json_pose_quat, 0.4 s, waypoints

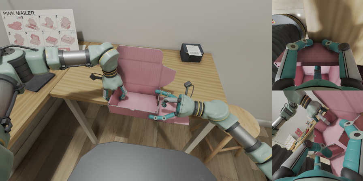R 452 -22 892, 13 99 -3, 17 -5 -98, 97, tips 0 28 100, 65 32 147, -60 34 150. L 505 173 821, 0 -2 -100, 90 43 -1, 33, tips 0 23 146, 21 -12 147, -23 -13 147. Base. Head 8 48. Camera 102 11 1339, 66 9 -75, 14 -99 0
{"right": {"position": [0.452, -0.022, 0.892], "rotation": [0.688, -0.718, -0.016, -0.107], "gripper": 0.097, "thumb": [0.000, 0.028, 0.100], "index": [0.065, 0.032, 0.147], "middle": [-0.060, 0.034, 0.150]}, "left": {"position": [0.505, 0.173, 0.821], "rotation": [0.004, 0.531, 0.847, -0.009], "gripper": 0.033, "thumb": [0.000, 0.023, 0.146], "index": [0.021, -0.012, 0.147], "middle": [-0.023, -0.013, 0.147]}, "base": [0.000, 0.000, 0.000], "head": [0.140, 0.839]}

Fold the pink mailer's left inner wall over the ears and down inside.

{"right": {"position": [0.453, -0.023, 0.885], "rotation": [0.688, -0.720, -0.003, -0.094], "gripper": 0.099, "index": [0.064, 0.047, 0.144], "middle": [-0.057, 0.033, 0.151]}, "left": {"position": [0.506, 0.173, 0.821], "rotation": [0.003, 0.531, 0.847, -0.009], "gripper": 0.022, "thumb": [0.000, 0.014, 0.147], "index": [0.013, -0.007, 0.147], "middle": [-0.022, -0.013, 0.147]}}
